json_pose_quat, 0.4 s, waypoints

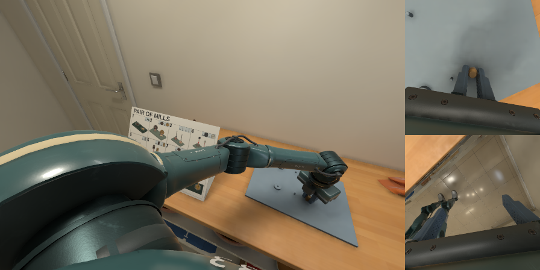R 390 -546 1254, 0 0 -100, 0 -100 0, 110. L 599 9 910, 17 -7 -98, -38 -93 0, 17. Base. Head 47 37. Camera 89 64 1444, 55 58 -60, 73 -68 0
{"right": {"position": [0.390, -0.546, 1.254], "rotation": [0.000, -1.000, 0.000, 0.000], "gripper": 0.110}, "left": {"position": [0.599, 0.009, 0.910], "rotation": [0.019, 0.977, -0.192, 0.089], "gripper": 0.017}, "base": [0.000, 0.000, 0.000], "head": [0.819, 0.645]}

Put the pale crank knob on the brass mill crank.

{"left": {"position": [0.599, 0.009, 0.928], "gripper": 0.009}, "head": [0.817, 0.645]}
